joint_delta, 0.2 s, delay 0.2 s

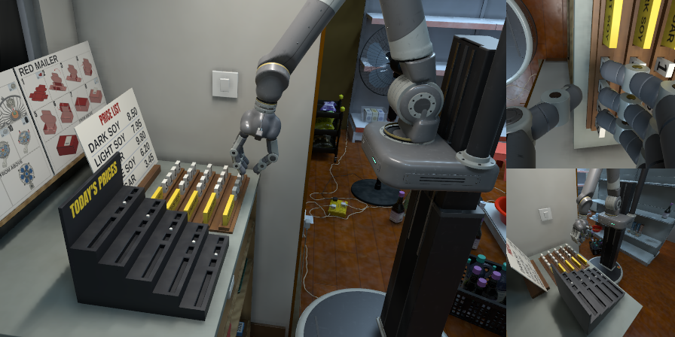R joints 2 15 2 132 -12 26 7, 494 -2 988, 17 -2 -98, 98 -13 18, 16, tips 0 -21 176, 30 19 178, 0 19 178, -30 19 178. Torso joints 822. Base. Camera 502 1088 1541, -1 -89 -46, -100 -1 4

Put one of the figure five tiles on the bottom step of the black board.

R500501500499500501500501t500500500i500500500m500500500r500500500 B525500500
